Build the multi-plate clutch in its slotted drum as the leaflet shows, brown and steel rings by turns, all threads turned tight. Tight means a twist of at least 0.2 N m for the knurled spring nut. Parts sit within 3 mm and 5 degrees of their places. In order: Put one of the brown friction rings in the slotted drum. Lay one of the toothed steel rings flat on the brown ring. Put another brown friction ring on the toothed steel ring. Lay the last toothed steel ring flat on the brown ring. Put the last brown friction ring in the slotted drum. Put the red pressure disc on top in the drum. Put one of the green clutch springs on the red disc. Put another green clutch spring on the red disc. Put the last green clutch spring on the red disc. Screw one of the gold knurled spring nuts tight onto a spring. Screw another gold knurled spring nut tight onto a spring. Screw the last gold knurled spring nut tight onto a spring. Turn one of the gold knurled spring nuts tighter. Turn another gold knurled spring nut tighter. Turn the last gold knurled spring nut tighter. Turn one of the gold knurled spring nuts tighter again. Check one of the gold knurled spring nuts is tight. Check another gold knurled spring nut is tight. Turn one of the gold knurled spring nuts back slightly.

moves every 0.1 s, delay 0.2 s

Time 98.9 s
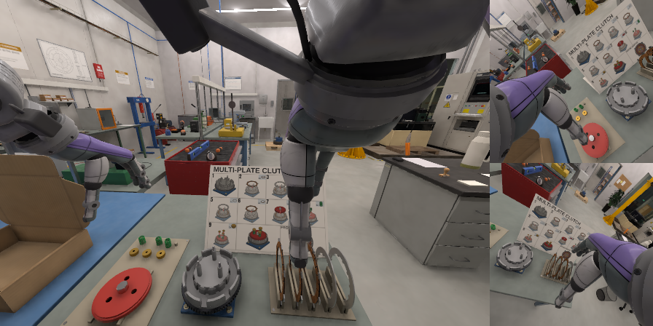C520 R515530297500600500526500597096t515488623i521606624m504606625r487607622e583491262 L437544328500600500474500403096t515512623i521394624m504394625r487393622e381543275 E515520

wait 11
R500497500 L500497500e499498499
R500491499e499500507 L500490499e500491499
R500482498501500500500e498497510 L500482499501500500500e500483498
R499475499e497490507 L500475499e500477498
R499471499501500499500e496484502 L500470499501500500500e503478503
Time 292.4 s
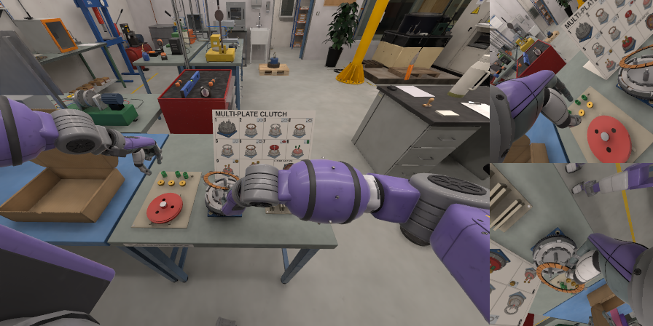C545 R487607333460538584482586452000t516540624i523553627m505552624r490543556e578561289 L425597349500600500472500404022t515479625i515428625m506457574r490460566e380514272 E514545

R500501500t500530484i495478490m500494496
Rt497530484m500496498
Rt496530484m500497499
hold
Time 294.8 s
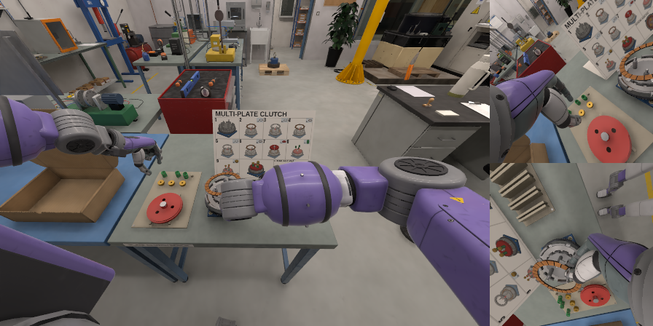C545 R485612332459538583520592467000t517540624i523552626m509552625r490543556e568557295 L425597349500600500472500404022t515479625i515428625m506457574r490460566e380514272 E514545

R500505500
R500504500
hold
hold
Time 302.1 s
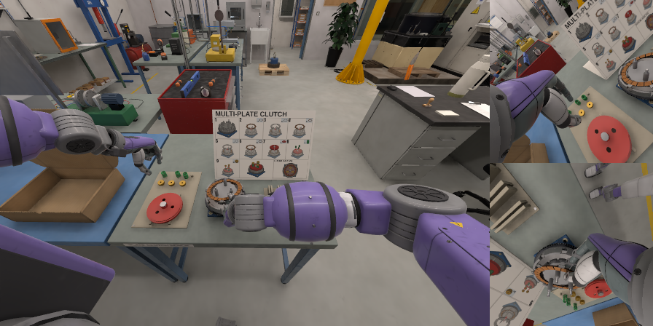C545 R487621333463533587497593464003t516534624i524550625m507553625r490543556e573568288 L425597349500600500472500404022t515479625i515428625m506457574r490460566e380514272 E514545

Rt497493500
hold
Rt499499500
hold
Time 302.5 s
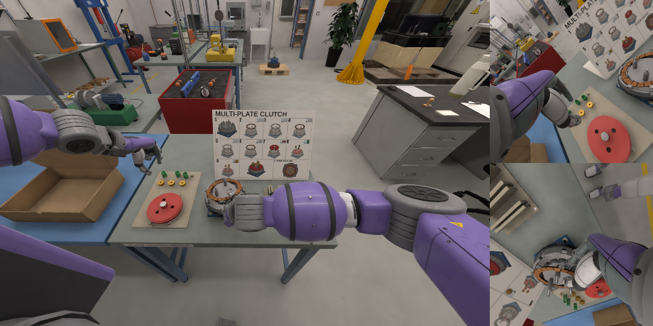C545 R487621333463533587497593464014t514523624i524550625m507553625r490543556e573568288 L425597349500600500472500404022t515479625i515428625m506457574r490460566e380514272 E514545

hold
R501501499
R501501498
R502502496
R502503494
R503504493
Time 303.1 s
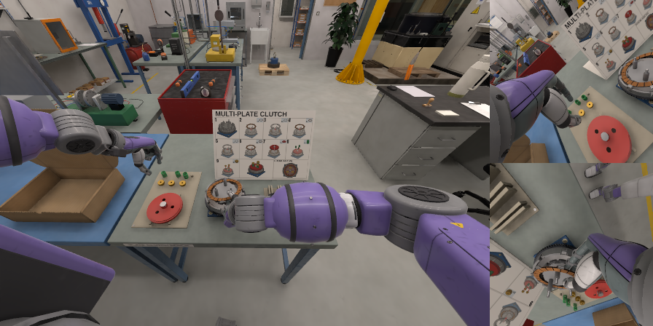C545 R487622332463533587497593464015t513522624i524550625m507553625r490543556e573568288 L425597349500600500472500404022t515479625i515428625m506457574r490460566e380514272 E514545

R503505493
R504505493
R504505491
R504504490
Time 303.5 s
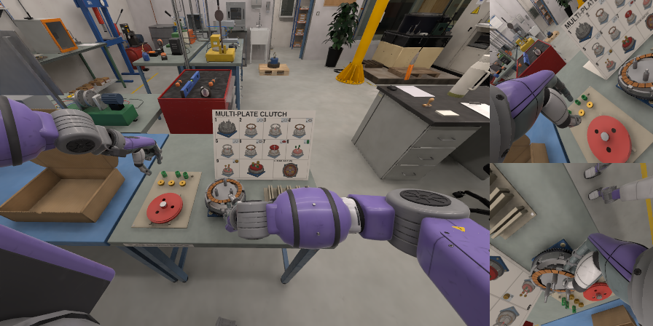C545 R488623329463533587497593464015t513522624i524550625m507553625r490543556e574569287 L425597349500600500472500404022t515479625i515428625m506457574r490460566e380514272 E514545

R505503489
R505502489
R504501489t500501500
R503501492
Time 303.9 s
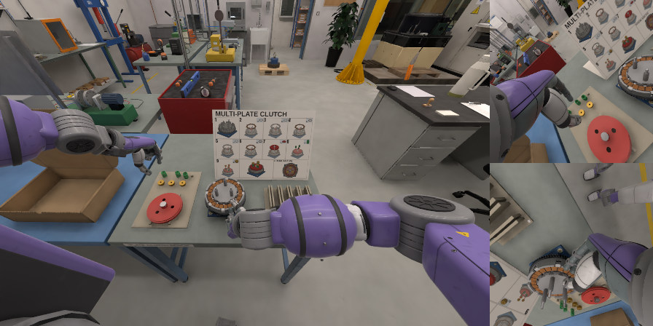C545 R490625325463533587497593464015t513522624i524550625m507552625r490543556e576571285 L425597349500600500472500404022t515479625i515428625m506457574r490460566e380514272 E514545

R502501495
hold
hold
hold
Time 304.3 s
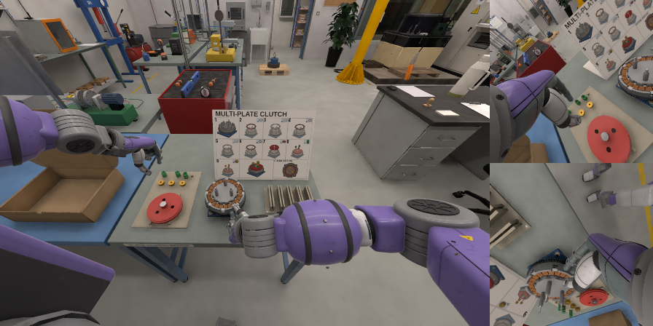C545 R491625322463533587497593464014t514523624i524550625m507552625r490543556e578571284 L425597349500600500472500404022t515479625i515428625m506457574r490460566e380514272 E514545

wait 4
R506497499 L500504498500499501500
R513493499 L500510495501498502500
R523487499 L499519491502496505500
R533482500 L499526488502495507500
R541480501 L500534484503493508500
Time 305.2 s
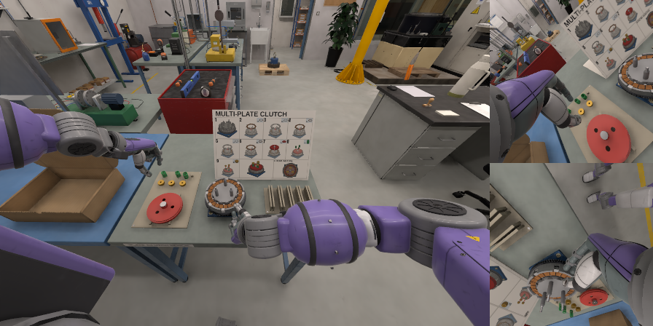C545 R493624322463533587497593464014t514523624i524550625m507552625r490543556e580570283 L425599348498600500473500404022t515479625i515428625m506457574r490460566e380516271 E514545

R547479503 L499540482504492509500
R551480505 L499541483504492509500
R553483507 L499538486503493508500
R554485510 L500533489502495506500
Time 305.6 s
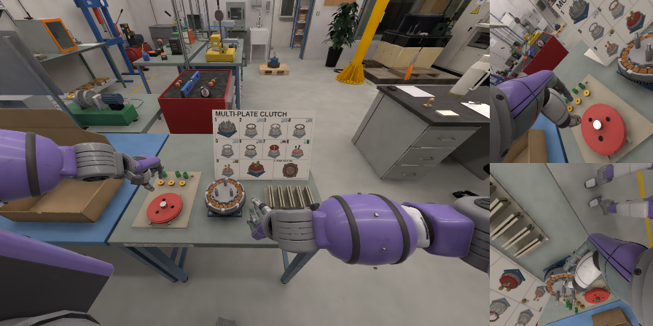C545 R509616322463533587497593464014t514523624i524550625m507552625r490543556e595561277 L424613342488599503482501402022t515479625i515428625m506457574r490460566e378527271 E514545

R552487510 L500525493501498504500
R550487511 L500517496
R542490509 L500509499500500501500
R531492507 L500505501
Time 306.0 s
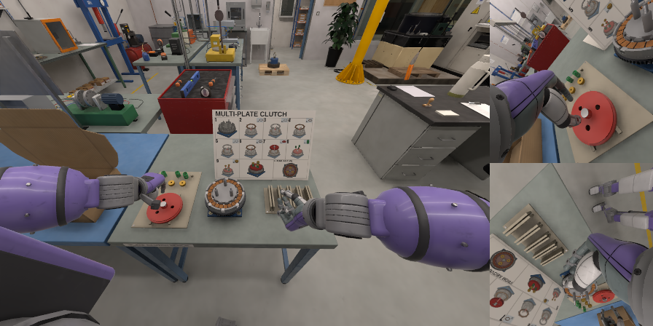C545 R531609325463533587497593464014t514523624i524550625m507552625r490543556e611549263 L423626338479598505489503401022t515479625i515428625m506457574r490460566e378541272 E514545

R520495504
R509498502 L499500500
hold
hold
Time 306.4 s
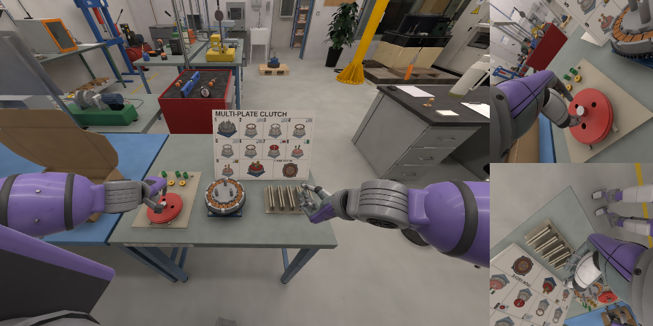C545 R545606328463532587497593464014t514523624i524550625m507552625r490543556e617543254 L423629338478597505489503401022t515479625i515428625m506457574r490460566e378544272 E514545

hold
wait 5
L499502500
L500505500
L501509500
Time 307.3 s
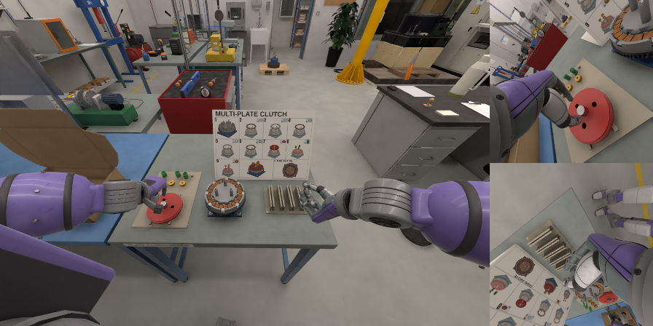C545 R546606328463533587497593464014t514523624i524550625m507552625r490543556e617542254 L423629338478597505489503401022t515479625i515428625m506457574r490460566e378544272 E514545

L501512500
L500514500
L500513500
L500509500
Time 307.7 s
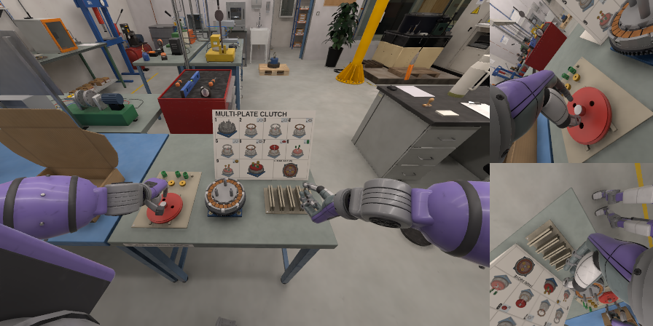C545 R546606328463533587497593464014t514523624i524550625m507552625r490543556e617542254 L423632338478597505489503401022t515479625i515428625m506457574r490460566e379547271 E514545

L500506500
hold
hold
hold
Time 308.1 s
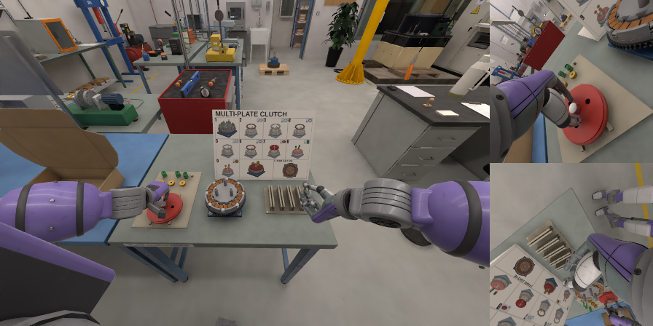C545 R546606328463533587497593464014t514523624i524550625m507552625r490543556e617542254 L423636338478597505489503401022t515479625i515428625m506457574r490460566e379550271 E514545

Lt500496500i500503500
Lt500494500i500505500
Lt500494500
Lt500495500i499505500
Lt500495500i500505500
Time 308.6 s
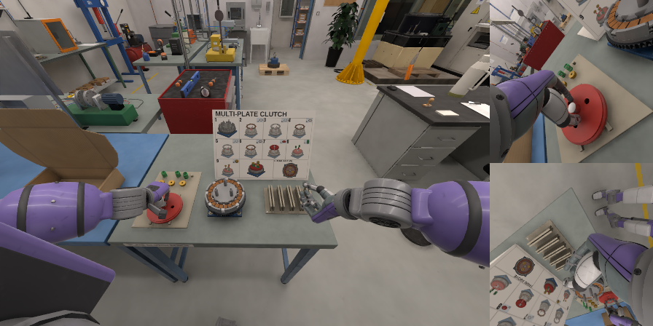C545 R546606328463533587497593464014t514523624i524550625m507552625r490543556e617542254 L423636338478597505489503401018t515476625i515430625m506457574r490460566e379551271 E514545

Lt500495500i500505500
Lt501500500i500506500
Li500504500
Lt501493498i501506498m500500499r500500499
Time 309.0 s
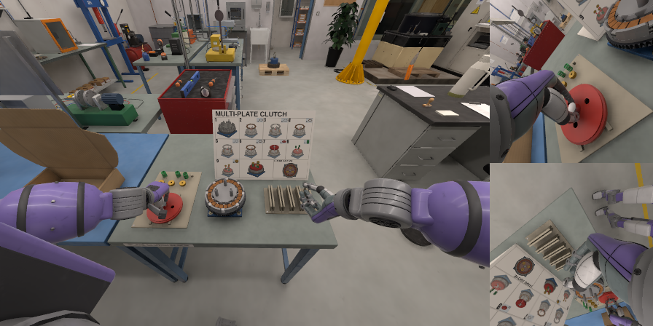C545 R546606328463533587497593464014t514523624i524550625m507552625r490543556e617542254 L423636338478597505489503401011t515472625i515436626m506457574r490460566e379551271 E514545

Lt501486496i502510496m500500497r500500497
L500500500t501482495i502513495
L500497500m500500497r500500497
L501494500501500500500t501484496m500500497r500500497
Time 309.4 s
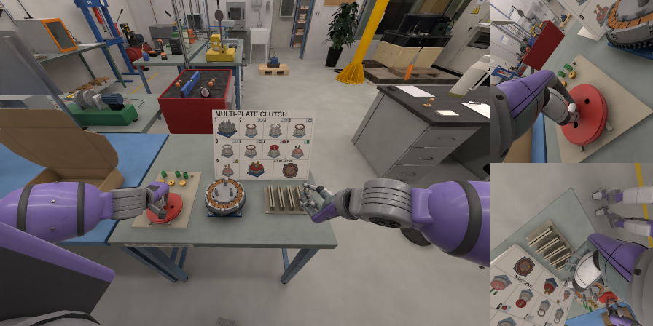C545 R546606328463533587497593464014t514523624i524550625m507552625r490543556e617542254 L423636338478597505489503401009t515471624i516438625m506456573r490460565e379551271 E514545

L502487501t501485496m500500497
L504481501500501500500m500500497r500500497
L509474502500503500500
L517470502500504500500m500500497r500499497
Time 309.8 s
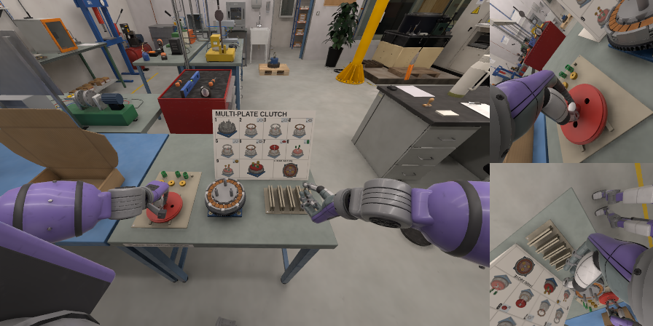C545 R546606328463533587497593464014t514523624i524550625m507552625r490543556e617542254 L424634338478597506489504401008t515470624i515438625m506456569r490460561e379549271 E514545

L525467503500506500500
L531467503500508500500m500500497r500499498
L534466504500510500500
L536467505500510500500m500499498r500499498
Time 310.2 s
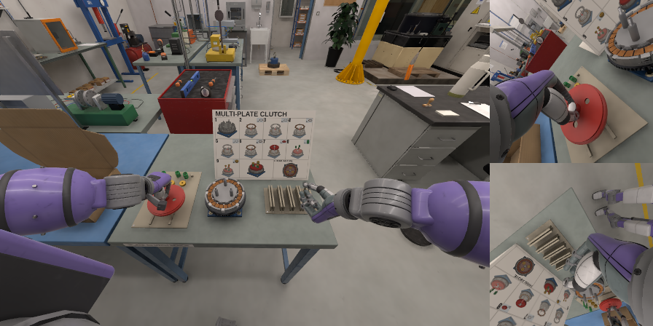C545 R546606328463533587497593464014t514523624i524550625m507552625r490543556e617542254 L430622339478597507484504401008t515470624i515438625m506456566r490459558e379545272 E514545

L538473505500509500500
L541479505500509500500
L544487506500509500500
L547493507500509500500
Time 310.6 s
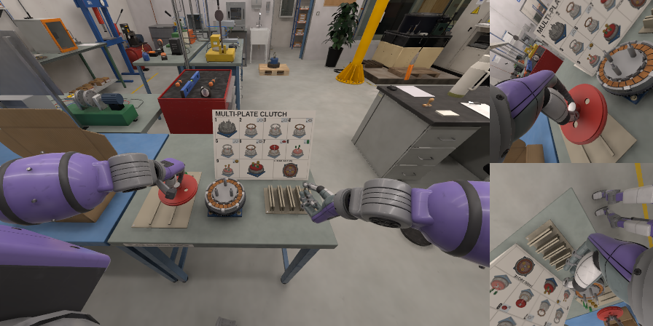C545 R546606328463533587497593464014t514523624i524550625m507552625r490543556e617542254 L445610340480597510471504404009t515470624i515438625m507455564r490458556e382552276 E514545

L548498506500509500500
L547499506500509500500
L544499505500508500500
L538499504500507500500
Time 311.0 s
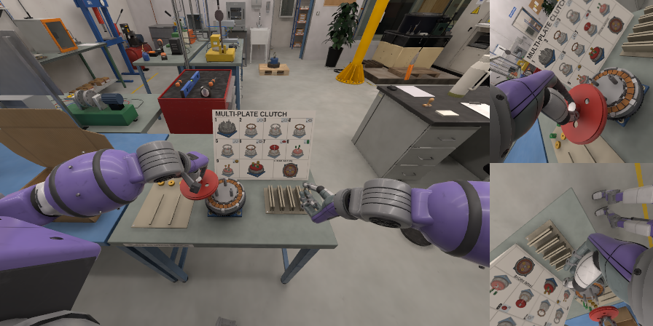C545 R546606328463533587497593464014t514523624i524550625m507552625r490543556e617542254 L463606343481597513459504409009t515470624i515438625m507455563r490458556e393569285 E514545

L526499503500505500500
L516499502500503499500
L508500501
hold
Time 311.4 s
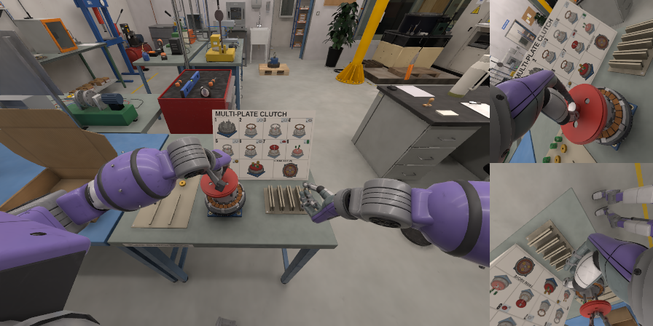C545 R546606328463533587497593464014t514523624i524550625m507552625r490543556e617542254 L479606345482597514450503414009t515470624i515438625m507455563r490458556e405577293 E514545

hold
L500499500
hold
hold
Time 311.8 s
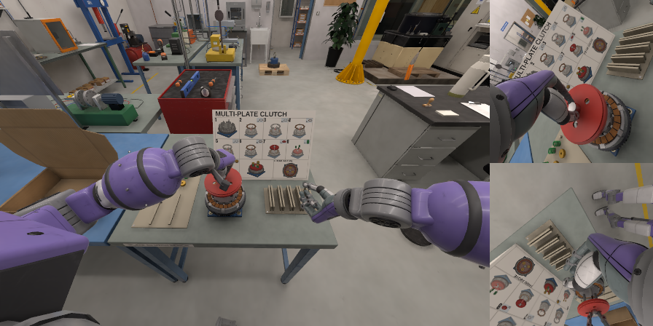C545 R546606328463533587497593464014t514523624i524550625m507552625r490543556e617542254 L481606345483597514449504414009t515470624i515438625m507455563r490458556e407578293 E514545

hold
L500501500
L500503500
L500506500e499499500
L500509500
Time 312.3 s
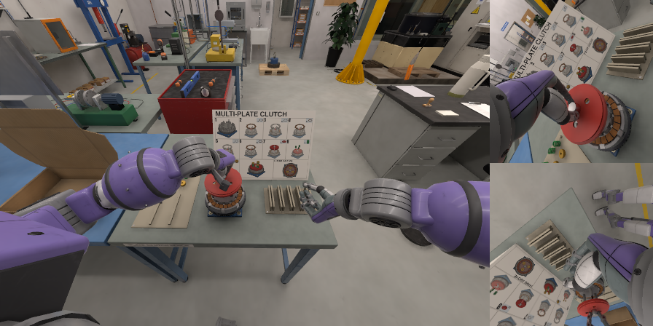C545 R546606328463533587497593464014t514523624i524550625m507552625r490543556e617542254 L481607345483597514449504414009t515470624i515438625m507455563r490458556e407578293 E514545

L500511500
L500512499499500500500
L500513499
L500514500
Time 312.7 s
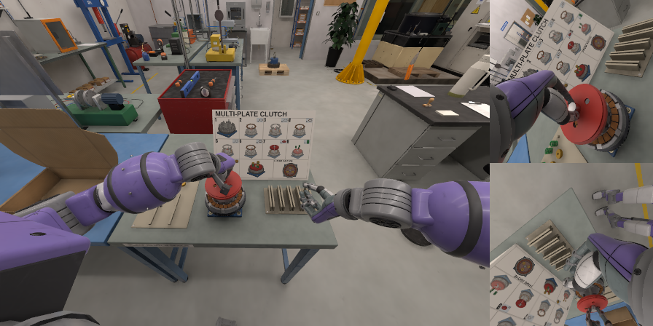C545 R546606328463533587497593464014t514523624i524550625m507552625r490543556e617542254 L481611345483597514449503414009t515470624i515438625m507455563r490458556e407578292 E514545

L500514500
L500515500
L500515500
L500512500
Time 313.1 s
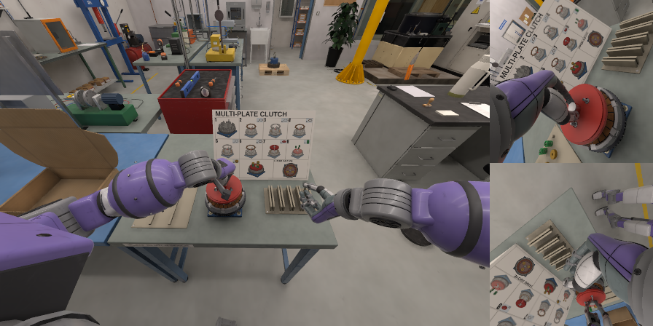C545 R546606328463533587497593464014t514523624i524550625m507552625r490543556e617542254 L481617345483598513449503414009t515470624i515438625m507455563r490458556e407580291 E514545

L500509499
L500507500
L500504500
L500502500
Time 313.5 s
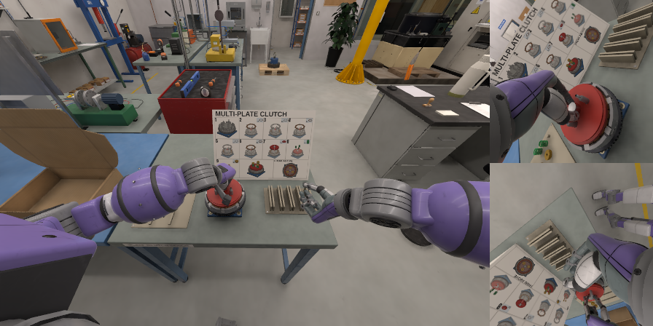C545 R546606328463533587497593464014t514523624i524550625m507552625r490543556e617542254 L481622345483598513449503414009t515470624i515438625m507455563r490458556e407582289 E514545

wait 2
L500501500t500489497i502510497m500500499r500499500
Lt500496499i501504499m500500499r500499500
Lt500501500i500499500m500500501r500501500
Lt500501500m500500501r500501500
Lt500502500i499499500
Lt501503500i500498500
Lt501504500i500497500
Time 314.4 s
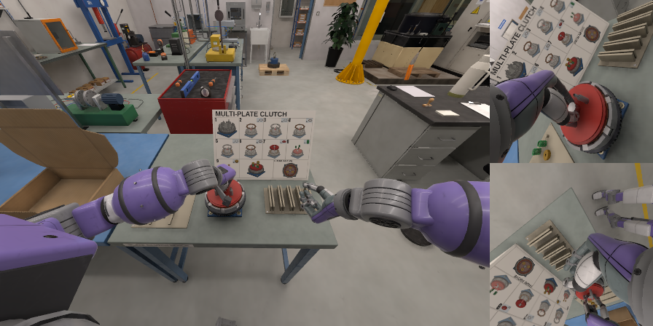C545 R546606328463533587497593464014t514523624i524550625m507552625r490543556e617542254 L481623345483598513449503414012t514472624i515435625m507455564r490458556e407582289 E514545

hold
Lt501504500i500499500
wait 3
L500500500t500502501
L500497500
L500493500
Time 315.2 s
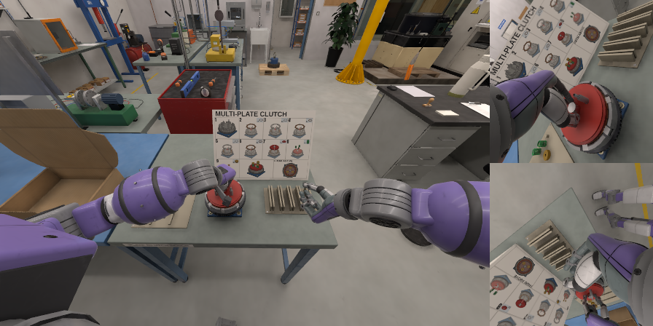C545 R546606328463533587497593464014t514523624i524550625m507552625r490543556e617542254 L481623345483598513449503414016t515475624i515433625m507455564r490458556e407582289 E514545

L500485500m500501502r500500502
L500479500t501498500m500501505r500501505
L500472500i500499500m500500506r500501506
L500470500t500498500m500500502r500501506
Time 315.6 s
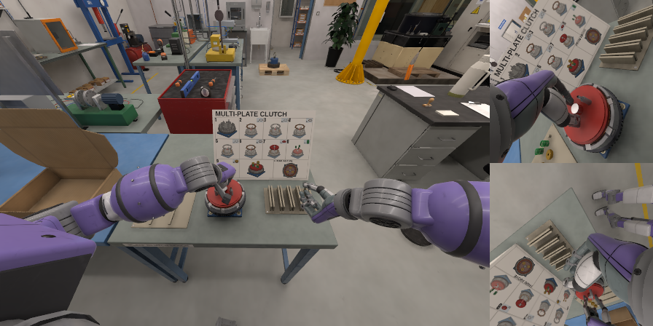C545 R546606328463533587497593464014t514523624i524550625m507552625r490543556e617542254 L481619345483598514449503414018t515477625i515433625m507456565r490458557e407581289 E514545

L500471501m500501504r500501505
L500476500m500501504r500501504
L500482500m500501504
L500488500r500500501
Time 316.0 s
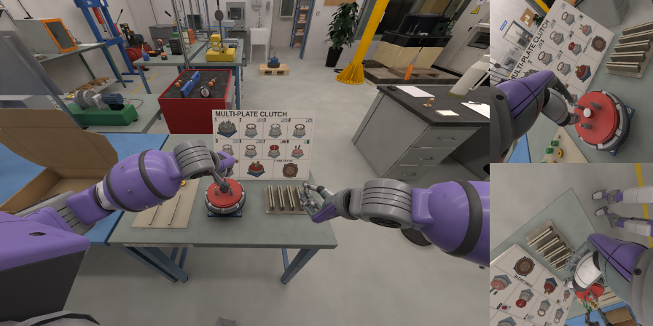C545 R546606328463533587497593464014t514523624i524550625m507552625r490543556e617542254 L481607345483598514449503414015t515475625i515432625m507457570r490460564e407578293 E514545

Lm500499502
hold
L500500500
hold
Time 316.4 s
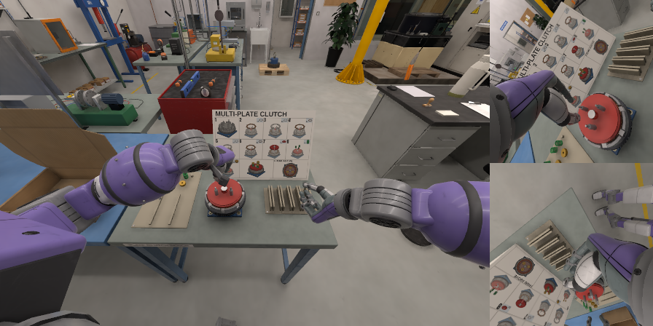C545 R546606328463533587497593464014t514523624i524550625m507552625r490543556e617542254 L481603345483598513449503414015t515475625i515432625m507457574r490460566e408577295 E514545

hold
Lt500504500i500495501m499500504
Lt500515502i500482502m498495523
Lt500528501i503475501m498473543
Lt500531498i507471498m501449544
Lt500522496i504483497m502443525
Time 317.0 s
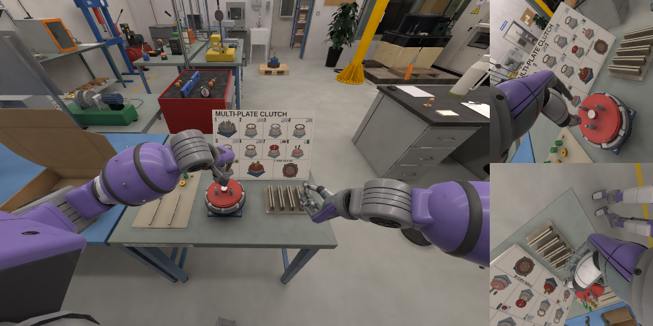C545 R546606328463533587497593464014t514523624i524550625m507552625r490543556e617542254 L481603345483598513449503414032t515484626i516419628m504455590r490460566e408577295 E514545

Li505490497m501467506
Lm500484500
Lm500494500
hold
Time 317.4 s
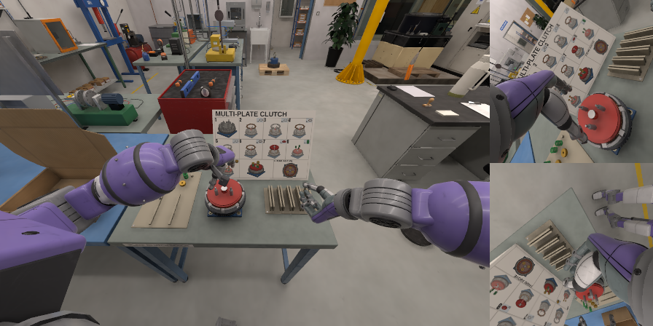C545 R546606328463533587497593464014t514523624i524550625m507552625r490543556e617542254 L481603345483598513449503414096t515511623i522399626m507398625r490460566e408577295 E514545

hold
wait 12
L496500503t500491502i500501500m500505500
L490500507499499499500t500485502i500507500m500510500e490492498
L480501513498498498500t500485501i500508499m500511500
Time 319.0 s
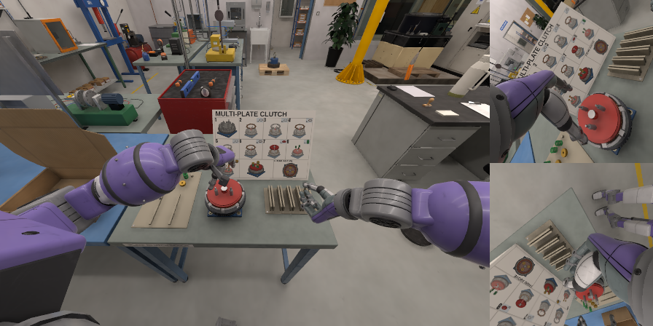C545 R546606328463533587497593464014t514523624i524550625m507552625r490543556e617542254 L481603345483598513449503414096t515512623i523399626m506394626r490460566e408577295 E514545

L471501518498498497500t500489500m500511500
L463502524497499496500t500491500i500507499m500511500
L458502527497498495500t500488500i500511500m500511500
L456505529497498495500t500488500i500512500m500512500
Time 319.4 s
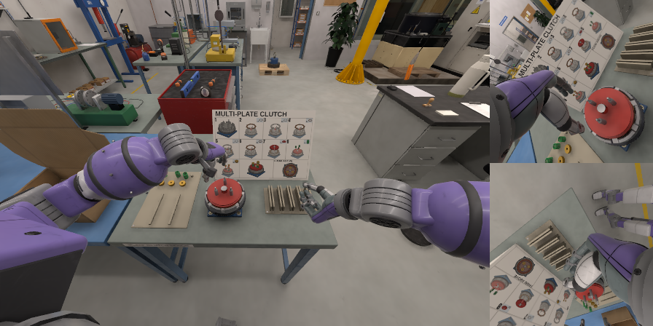C545 R546606328463533587497593464014t514523624i524550625m507552625r490543556e617542254 L472603351485598511451502413071t515494625i523408625m506408626r490460566e402572293 E514545

L458509527497498495500t500490500i500512500m500512500
L460516526497498495500t500492500i500511500m500512500
L461522525498498496500t500499499i500502500m500502499
L463528524498498496500t500501500i500501500m500502500
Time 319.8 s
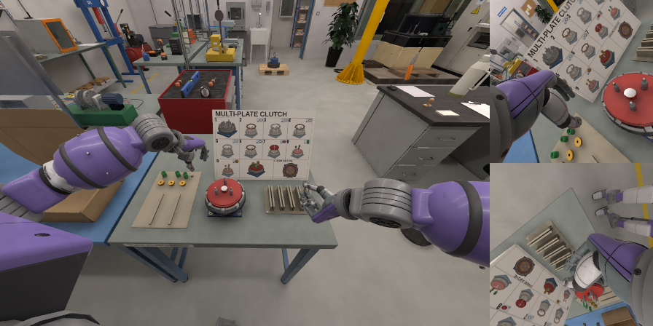C545 R546606328463533587497593464014t514523624i524550625m507552625r490543556e617542254 L455606362492600505453501412043t515481625i523423625m506423626r490460566e393565288 E514545

L465531523498499497500t500501500i500501500m500501500
L469533520498499497500t501494499i500505499m500505499r500500499
L473532517499499498500t500498500i500502500m500502500r500500501
L480529512499499498500t500497500i500501500m500502500r500499500
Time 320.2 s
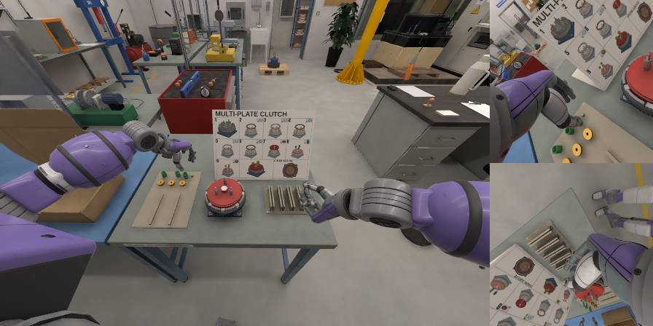C545 R546606328463533587497593464014t514523624i524550625m507552625r490543556e617542254 L440618372497600501455500411039t515480625i523427625m506427625r490460566e392565286 E514545

L488523508t500493499i500503500m500504499r500499498
L495517504t500498500i500501500m500501500r500500499
L499511501t500502500r500501501
hold
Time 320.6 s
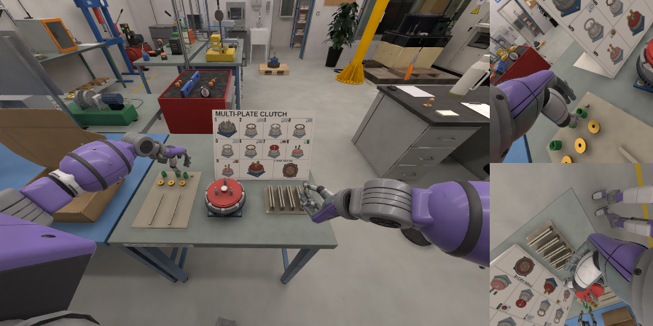C545 R546606328463533587497593464014t514523624i524550625m507552625r490543556e617542254 L433629377500600500456500410028t515474624i523430625m506431625r490459565e395569287 E514545

Lr500500501
L500500500
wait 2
L500500500
hold
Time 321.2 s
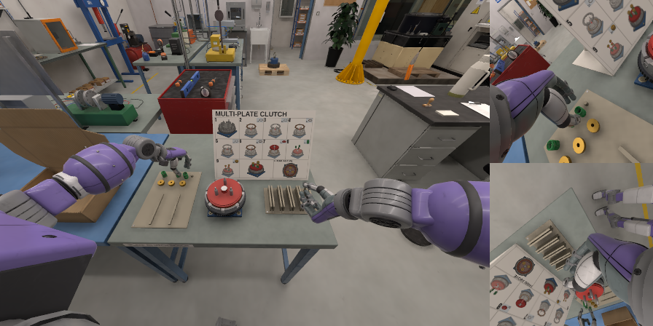C545 R546606328463533587497593464014t514523624i524550625m507552625r490543556e617542254 L433631377500600500456500410033t515477624i523430625m506430625r490460566e396570287 E514545

hold
L500502500
L501504500
L501507500
L501509500
L501511500
L501511500
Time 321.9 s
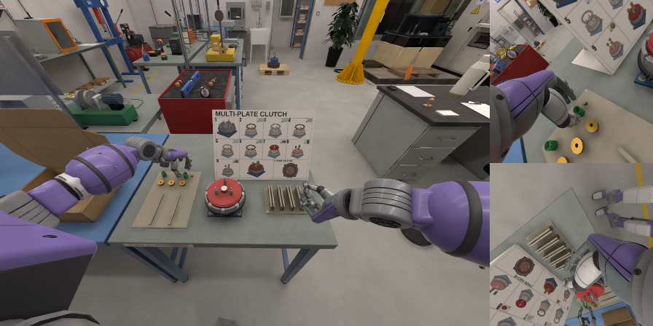C545 R546606328463533587497593464014t514523624i524550625m507552625r490543556e617542254 L433633377500600500456500410033t515477624i523430625m506430625r490460566e396571287 E514545

L500509500
L500505500
L500502500
hold
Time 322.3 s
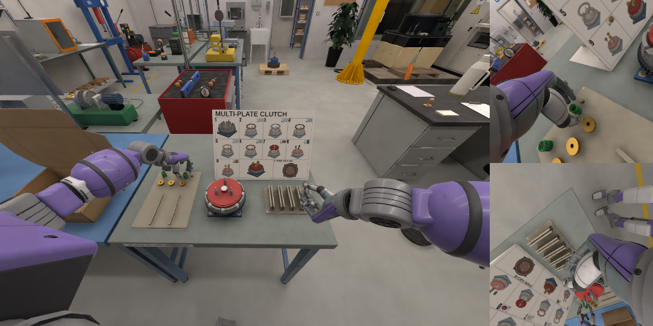C545 R546606328463533587497593464014t514523624i524550625m507552625r490543556e617542254 L433637377500600500456500410033t515477624i523430625m506430625r490460566e398573287 E514545

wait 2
Lt500496500i500504500m500505500
hold
Lt500496500i500504500m500505500
Lt500496500i500504500m500505500
